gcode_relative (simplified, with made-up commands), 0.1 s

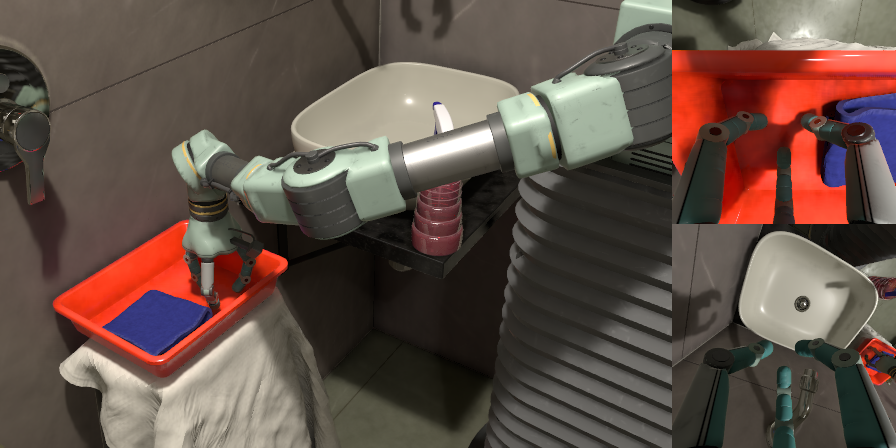R 591 -198 1166, 0 0 -100, 0 100 0, 30, tips 0 -23 147, 20 12 147, -20 12 147. L 586 389 714, 0 0 -100, -53 85 0, 45, tips 0 30 146, 26 -15 146, -26 -15 146. Camera -185 1056 1482, 52 -66 -54, -79 -61 -1

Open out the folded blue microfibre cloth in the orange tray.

T1 G91 G1 X0.0 Y0.0 Z0.0 A0.0 B0.0 C0.0 S30.4
T2 G91 G1 X0.0 Y-0.4 Z-2.3
